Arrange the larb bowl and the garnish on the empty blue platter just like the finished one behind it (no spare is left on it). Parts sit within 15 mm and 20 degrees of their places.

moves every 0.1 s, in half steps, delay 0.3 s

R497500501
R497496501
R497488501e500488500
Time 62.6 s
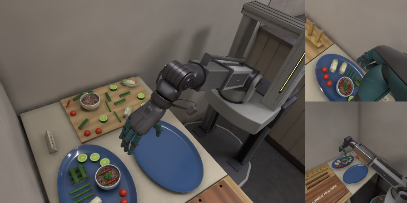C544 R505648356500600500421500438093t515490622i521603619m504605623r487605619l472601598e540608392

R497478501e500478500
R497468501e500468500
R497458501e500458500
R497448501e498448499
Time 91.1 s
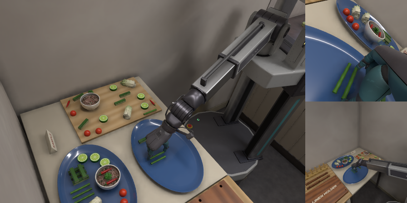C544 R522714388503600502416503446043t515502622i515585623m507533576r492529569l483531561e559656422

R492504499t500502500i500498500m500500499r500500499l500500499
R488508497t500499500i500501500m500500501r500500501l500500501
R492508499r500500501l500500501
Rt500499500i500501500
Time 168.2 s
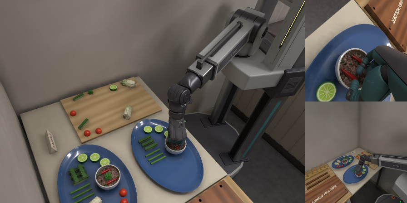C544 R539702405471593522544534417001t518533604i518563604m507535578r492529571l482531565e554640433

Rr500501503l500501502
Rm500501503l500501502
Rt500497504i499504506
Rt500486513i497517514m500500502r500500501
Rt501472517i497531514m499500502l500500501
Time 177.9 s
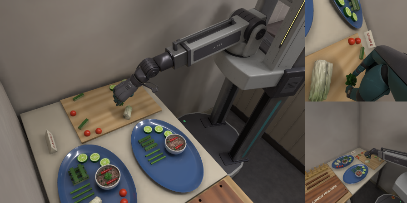C544 R483699445472591531431503428008t515527622i516565623m507534579r492530571l483531564e537644462

R581500437498508499500
R580500434501508498500
R580500436501506498500
R581500437499504497500
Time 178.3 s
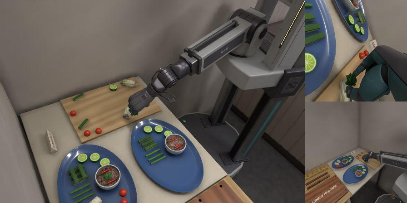C544 R501699431473591532427502431008t515527622i516565623m507534579r492530571l483531564e553644450

R583500438499506497500
R582500440499506497500
R582502441498504499500
R581506443498504499500
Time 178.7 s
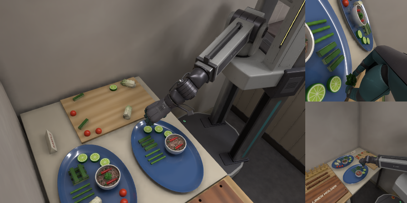C544 R517699418475591533424503435008t515527622i516565623m507534579r492530571l483531564e564644441

R566518452501504498500
R551526463
R527518479499502497500
hold
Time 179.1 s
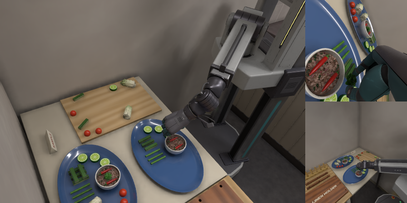C544 R538699404476591534422502438008t515527622i516565623m507534579r492530571l483531564e581645427

hold
hold
hold
R499500502
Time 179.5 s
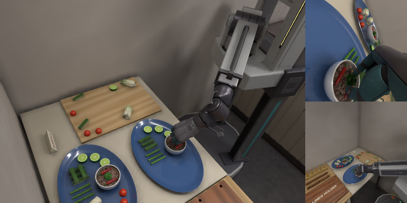C544 R543703400477591534421503439008t515527622i516565623m507534579r492530571l483531564e584647424

hold
R498500504
hold
hold
hold
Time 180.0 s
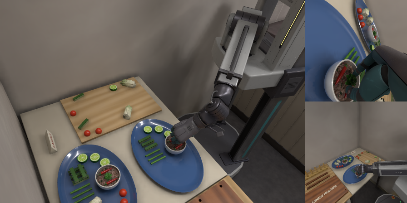C544 R543703400477591534421503439008t515527622i516565623m507534579r492530571l483531564e584647425

R496512500t500503499i500498499r500500499
R494522499t499500500i500499500r500499500
R494518499t500499500i500501500r499500500
R496510500r500500499
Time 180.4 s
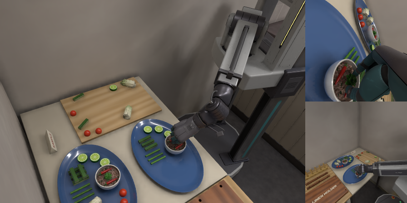C544 R543704400477591534421503439008t515527622i516565623m507534579r492530571l483531564e584648425

Rt500499500i500501500r500500499
R499500502t500498500i500501500
R499496502t500496500i500503500
R497490501t500497500i500504500m500500501r500500501l500500501
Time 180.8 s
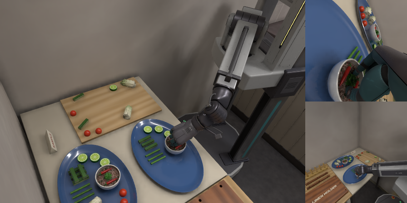C544 R542706400477591534421503439010t515525622i515566623m507534579r492529571l483531564e583650424

R497470501t500499500i500504500m500501503r500501503l500500503
R497454501m500501505l500500504
R499466502t500501500m500501505r499501503l500500504
R499488502m500501504r499501503l500501502
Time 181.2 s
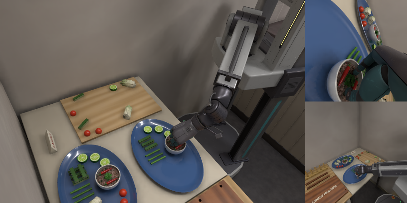C544 R543703400477591534421503439015t515522622i515570623m507534580r492530573l483531565e584648425

Rr499501503l500501502
Rl500501502
Rm500501501l500501502
R497500501l500501502
R496500500
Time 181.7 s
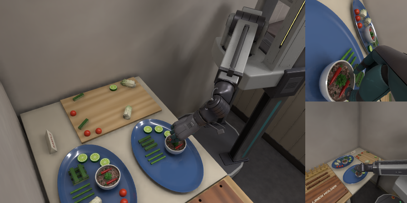C544 R543699400477591534421503439016t515523622i515571623m507536586r491531578l482532569e584644425

hold
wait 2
R481492529498512499500t500499500i499501500
R462486558497526497500t500496500i499505500
R450488576495538496500t500492500i500508500
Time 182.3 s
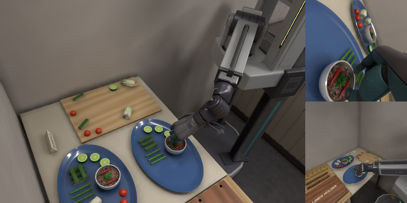C544 R542699400477591534421503439016t515523622i515571623m507537587r491532578l482532570e584644425

R443494587493550497500
R441498592492558499500
R442498590492562499500
R445498587490564498500
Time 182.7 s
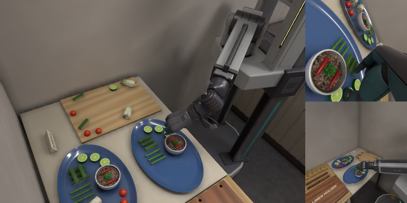C544 R535697412487593535410503457024t515518622i515577623m507537587r491532579l482532570e576642432

R448500586489566500500
R449500583491566501500
R450498581492564503500
R453500578494564504500
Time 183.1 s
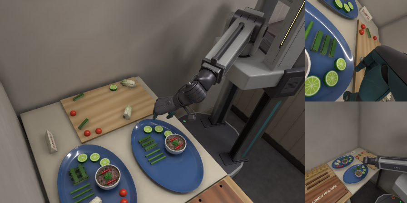C544 R524697431504596529400504502028t515515622i515579623m507537587r491532579l482532570e563641440

R453500578493566506500
R453500578493564506500
R453500578493564506500
R453500578494564508500
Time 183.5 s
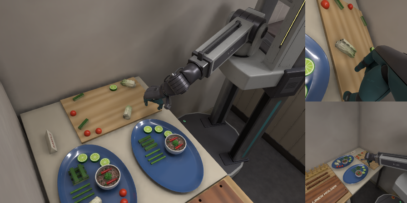C544 R515697448514597518412504548028t515515622i515579623m507537587r491532579l482532570e550640447

R453500580496564509500
R452500582496564509500
R451500583498566510500
R450498587500566511500
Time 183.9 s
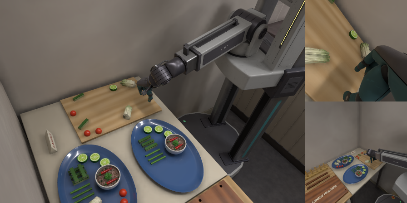C544 R505697464514599505444504583028t515515622i515579623m507537587r491532579l482532570e535640456

R448500591500564511500
R447502593501560509500
R449504589501554509500
R458522571501542507500
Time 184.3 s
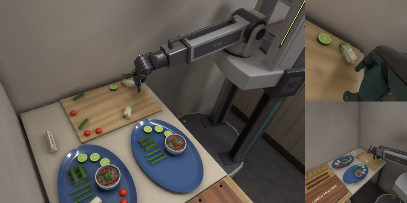C544 R495697482507600497490504599028t515515622i515579623m507537587r491532579l482532570e518640468

R472536551502530505500
R484528526503514503500
R494510508502504501500
hold
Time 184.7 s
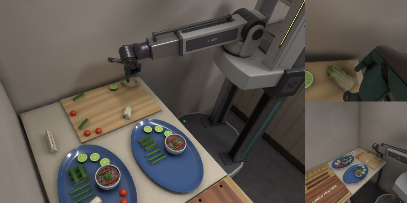C544 R486699498500600495523505597028t515515622i515579623m507537587r491532579l482532570e507642479

hold
hold
hold
R498520499
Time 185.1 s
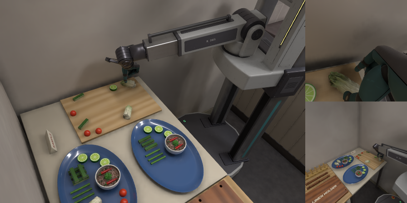C544 R484703501499600496529504595028t515515622i515579623m507537587r491532579l482532570e504646481

R498540499
R497546501
R497538501
R499522502
hold
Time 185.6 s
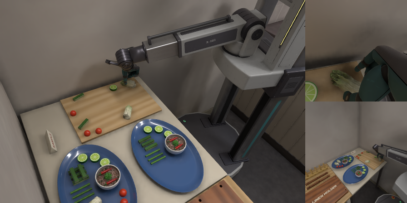C544 R484708501499600497529504596028t515515622i515579623m507537587r491532579l482532570e503651481

R500500500
hold
hold
hold
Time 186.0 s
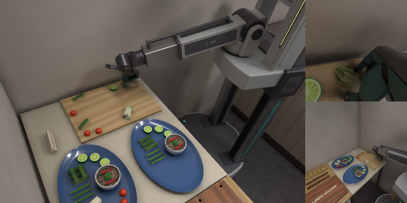C544 R484712501499600496529504596028t515515622i515579623m507537587r491532579l482532570e503654481

Rt500505500i500502500
Rt500509500i500499500
Rt500511500i500495500
Rt500510500i500493500
Rt500509500i500494500
Rt500503500i500494500
Rt500500499i500492499
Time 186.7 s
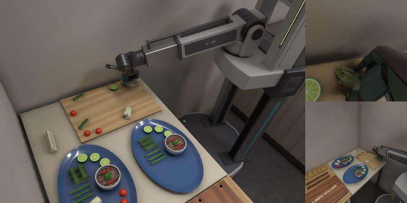C544 R484712501499600496529504596017t515525622i515577623m507537587r491532579l482532570e503654481

Rt501504498i501488499m500499497r500499497l501499498
Rt501509497i501488499m500498496r501499496l502499496
R498496499t501511497i501491499m500498496r501499496
R502470496500496500500t501512497i501490499m500498496r500499496l502499496
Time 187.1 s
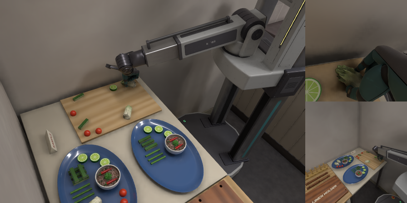C544 R484712501499600496529504596013t515527623i515572623m507537587r491532579l482532570e503653481

R505442489500492500500m500498496r500499496l501499496
R516434463500488500500t501511497m500499496r500499496l501499496
R528442436500484500500m500499496r500499496l501499496
R536464415500482500500m500499496r500499496l501500497
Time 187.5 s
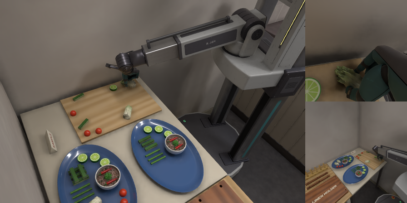C544 R484707500499600496527504596010t515526622i515569623m507534581r492530574l483531565e505648480

R539484408500480500500m500499496r500499496l500500498
R541496404501478498500m500499496r500499496l500500498
R543500405501476498500m500499496r500499496l500501498
R543502405498474499500
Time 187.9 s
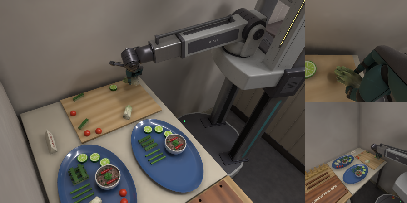C544 R491697486499600497516503599010t515526622i515569623m507533576r492529570l484530560e515641466

R541502404498474499500m500500497r500500497l500501499
R541502404498474499500
R541502404498474499500
R541502404498472499500
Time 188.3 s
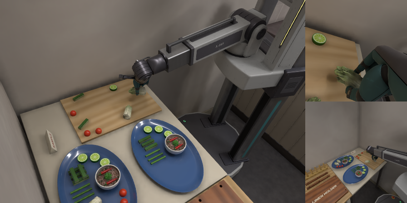C544 R499697467500600497499503600009t515526622i515569623m507532573r492528566l484531557e524641453

R541500404498472499500m500500499r500501498
R541500404499472497500
R541500404499472497500
R541500404498470499500
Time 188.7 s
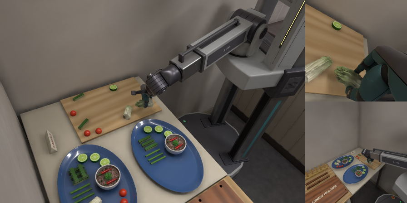C544 R508697446500600498479502598009t515526622i515569623m507532571r492528565l483531556e536641437

R540500406498470499500
R538500405498472499500
R539500404498472499500
R541500404498474499500
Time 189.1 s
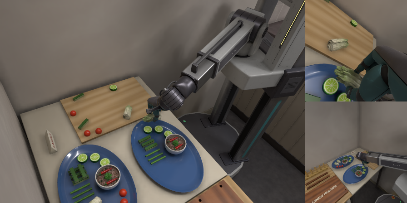C544 R519697423501600498457502590009t515526622i515569623m507532570r492529564l483531556e551641418

R540500406498474499500
R541500404498474499500
R541500404498476499500
R539502404498478499500
